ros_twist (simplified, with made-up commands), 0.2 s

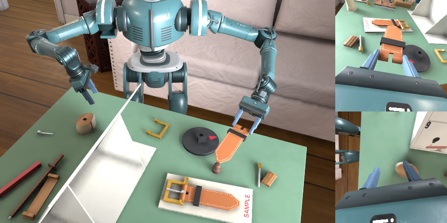R 408 -241 139, 0 33 -94, 100 1 0, 64. L 545 373 96, 72 -52 -46, -59 -81 1, 63. Base. Camera 1421 81 979, -74 -1 -67, -1 100 0

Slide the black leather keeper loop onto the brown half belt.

right_twist: {linear: {x: 0.092, y: -0.235, z: -0.067}, angular: {x: 0.14, y: 0.01, z: -0.08}}
right_gripper: {position: 0.061}
left_twist: {linear: {x: 0.076, y: 0.087, z: -0.058}, angular: {x: 0.09, y: 0.12, z: 0.38}}
left_gripper: {position: 0.061}
cmd_vel: {linear: {x: 0.000, y: 0.000}, angular: {z: 0.00}}
